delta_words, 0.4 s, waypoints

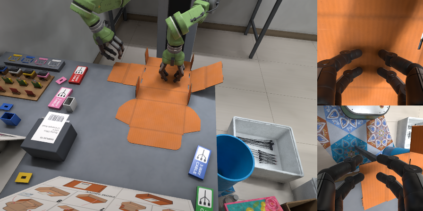R -187 591 774, 40 92 2, 90 -39 -17, 22, tips 19 -19 147, 18 19 147, -18 19 147, -18 -19 146. L 78 617 656, -1 100 -1, 99 0 -15, 26, tips 18 20 147, 18 -21 147, -18 -21 147, -18 21 147. Base. Camera 634, 3 79 62, 100 -3 0

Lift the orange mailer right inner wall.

R right 3 down 34 near 2 tipaway 0 open 1t500500500i500501500m500500500r500500500 L right 2 down 13 away 1 tipaway 1 open 7t500503501i500497502m500502500r500497500 B500500500
